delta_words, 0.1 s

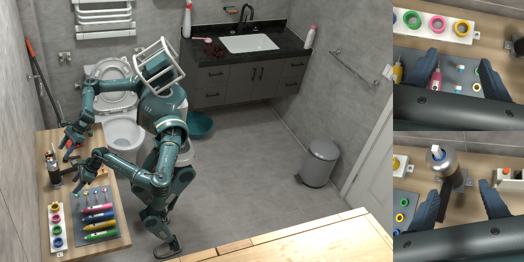R -541 1335 1334, -51 74 -43, -65 -1 76, 56. L -430 1324 1108, -57 80 -19, -28 2 96, 60. Base. Camera 1492, 6 65 76, 100 -9 0

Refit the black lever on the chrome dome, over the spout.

R right 13 down 22 away 41 tipnear 1 cw 3 tipleft 1 L right 0 B500500500
